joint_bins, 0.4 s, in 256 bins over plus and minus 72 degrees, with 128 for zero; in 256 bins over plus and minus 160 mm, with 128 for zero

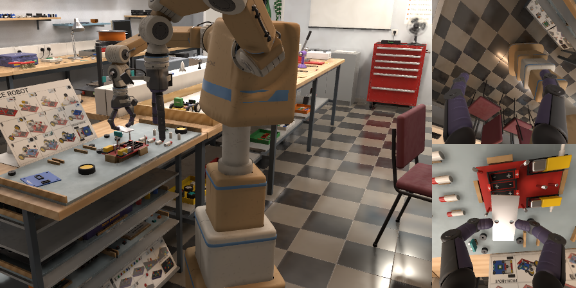R joints 91 48 -107 96 -73 -1 97, 384 -359 102, 0 0 -100, 76 65 0, 35, tips 0 -26 130, 0 26 131. L joints 141 46 -124 129 -74 29 -104, 304 311 299, 0 0 -100, 0 -100 0, 126, tips 0 75 146, 0 -74 147. Torso joints 609. Base. Camera 407 1311 588, -23 -92 -32, -97 24 2

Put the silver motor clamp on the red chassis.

127 103 125 119 131 130 132 41 128 128 128 128 128 128 129 128 128 128 128 129 128 255 128 128 128 128 128 128 126 128 128 128
